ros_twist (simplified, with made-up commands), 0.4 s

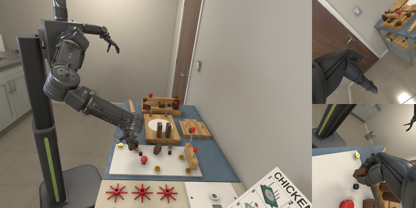R 229 -504 935, 25 -2 -97, 6 100 -1, 17, tips 12 23 104, 21 52 106, 5 54 105, -8 34 48, -18 34 43. L 531 531 1203, 0 0 -100, -82 57 0, 81, tips 13 10 103, 18 -89 104, 3 -90 105, -11 -90 102, -24 -88 86. Base. Camera -93 -1118 1469, 54 74 -41, 83 -55 10

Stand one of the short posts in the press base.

right_twist: {linear: {x: 0.165, y: 0.104, z: 0.145}, angular: {x: 0.00, y: 0.00, z: -0.85}}
right_gripper: {position: 0.002}
right_thumb: {thumb_x: 0.000, thumb_y: 0.000, thumb_z: 0.000}
right_index: {index_x: 0.000, index_y: 0.000, index_z: 0.000}
right_middle: {middle_x: 0.000, middle_y: 0.000, middle_z: 0.000}
right_ring: {ring_x: 0.000, ring_y: 0.000, ring_z: 0.000}
right_little: {little_x: -0.001, little_y: 0.002, little_z: -0.002}
left_twist: {linear: {x: 0.000, y: 0.001, z: 0.000}, angular: {x: 0.00, y: 0.00, z: 0.00}}
left_gripper: {position: 0.081}
left_thumb: {thumb_x: 0.000, thumb_y: 0.000, thumb_z: 0.000}
left_index: {index_x: 0.000, index_y: 0.000, index_z: 0.000}
left_middle: {middle_x: 0.000, middle_y: 0.000, middle_z: 0.000}
left_ring: {ring_x: 0.000, ring_y: 0.000, ring_z: 0.000}
left_little: {little_x: 0.000, little_y: 0.000, little_z: 0.000}
cmd_vel: {linear: {x: 0.000, y: 0.000}, angular: {z: 0.000}}
